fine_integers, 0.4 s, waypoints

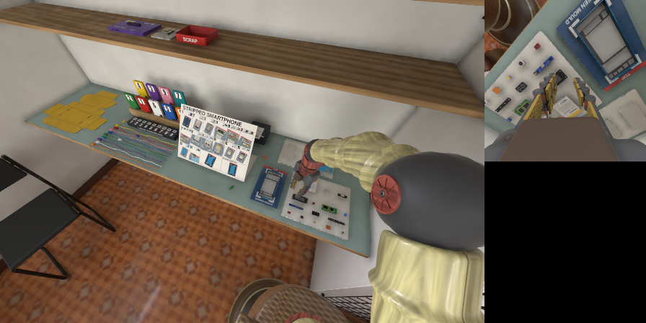R 520 224 868, 0 2 -100, 51 86 1, 40. Camera 41 233 1610, 52 31 -79, 52 -86 0
52034,22406,86817,-8253,-30279,-251,3974

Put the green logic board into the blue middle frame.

52750,12343,86845,-15881,-27141,-70,3971
